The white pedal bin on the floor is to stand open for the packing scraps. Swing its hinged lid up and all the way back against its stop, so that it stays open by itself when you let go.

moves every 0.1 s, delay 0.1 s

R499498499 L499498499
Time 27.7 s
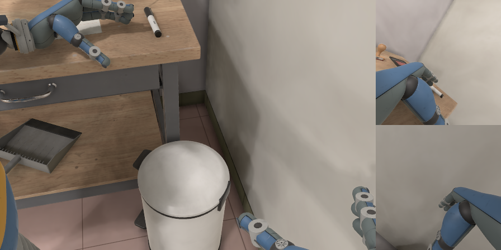C545 R548623323488537592599493516154t526483696i537667699m507668700r478668694e472547180 L452633468593534484473530408154t526517696i537333698m507332700r478331694e334546500

R499496499 L499495499e502498501
R499489499e502491503 L499489499e502491501
R499479499e502482503 L499479499e502482501
R499470499e502473502 L499470499e500474500
R499465499e502468502 L499465499e498469499
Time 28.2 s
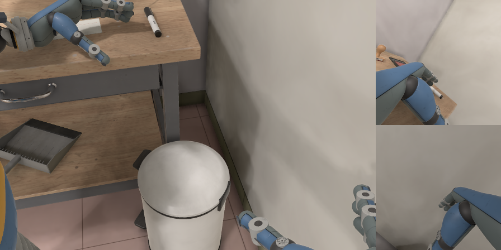C545 R548621323488536592599493516154t526483696i537667699m507668700r478668694e472545180 L452630468593534484473530408154t526517696i537333699m507332700r478331694e334544500

R499466499e502468503 L499466499e499469499
R498471499e503472503 L499471499e502473501
R498480499e503479504 L499480499e508481503
hold
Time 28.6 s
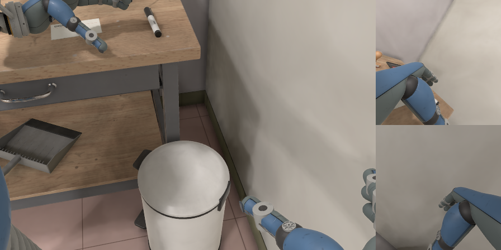C545 R548611322488537592599493516154t526483696i537667699m507668700r478668694e472535180 L452620468593534484473530408154t526517696i537333698m507332700r478331694e332534500

hold
hold
R499498499
hold
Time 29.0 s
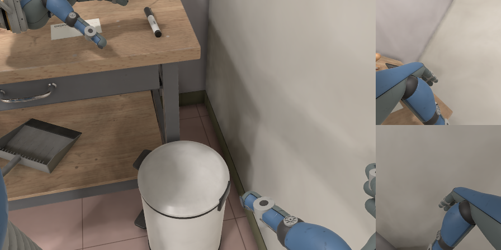C545 R548609323488537592599493516154t526483696i537667699m507668700r478668694e472532180 L452618468593534484473530408154t526517696i537333698m507332700r478331694e334531500

hold
Lt501500500i500499500
Lt532481504i501489496m500493499r500499500
Lt580435493i505465482m500477496r499486496
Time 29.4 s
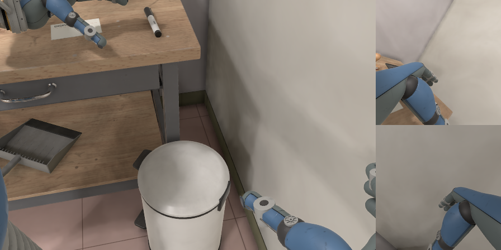C545 R548609322488537592599493516154t526483696i537667699m507668700r478668694e472532180 L452618468593534484473530408154t528517697i537333699m507332700r478331694e334531500

Lt594388464i507450469m500454488r497474490
Lt555361433i509446457m501442474r493451473
Lt495380430i505471472m501450469r493456470
Lt467428456r496475481
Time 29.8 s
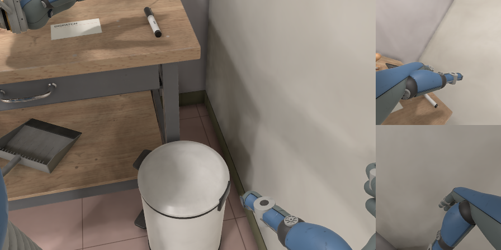C545 R548609323488537592599493516154t526483696i537667699m507668700r478668694e472532180 L452618468593533484474530408100t630410664i544284669m507285687r475302683e334531500

Lt474472484m500491491r498493494
Lt490493497i499513509m500506505r500501502
Lt501502503i497547520m500537522r501519513
Lt505506504i496580514m501571521r504555520
